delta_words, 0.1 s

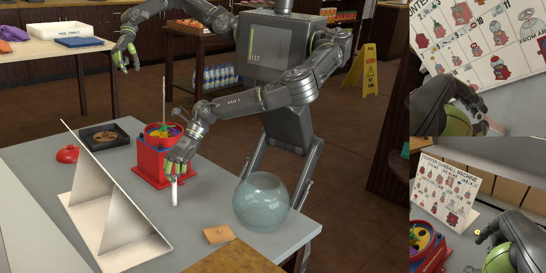R -258 383 1373, 39 87 -30, -62 0 -79, 22, tips 15 21 124, 15 73 125, 6 43 74, -10 41 66, -22 39 59. L -66 616 1002, -7 100 -1, 60 4 80, 8, tips 15 -34 124, 23 -57 125, 6 -58 125, -10 -40 62, -21 -39 56. Base. Camera 722, 2 43 90, 100 -5 0

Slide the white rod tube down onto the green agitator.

R right 0 close 1t500500500i500500500m500500500r500500500l500500499 L right 0 close 8t501490497i499506498m500506498r500500497l500500499 B500500500
